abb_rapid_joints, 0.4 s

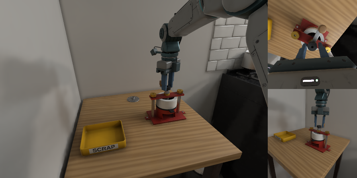R joints 21 39 19 72 -12 72 -34, 655 -105 159, 0 0 -100, 52 -85 0, 39. Torso joints 454. Camera 123 159 407, 90 -18 -41, -22 -98 -4
MoveAbsJ [21.0,38.7,18.8,71.7,-12.3,71.6,-33.8], vmax, fine, tool0;
g_MoveTo 38.7;
Set_torso [454.2];

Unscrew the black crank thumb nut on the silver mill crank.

MoveAbsJ [14.5,37.8,7.9,71.8,-5.5,70.9,16.8], vmax, fine, tool0;
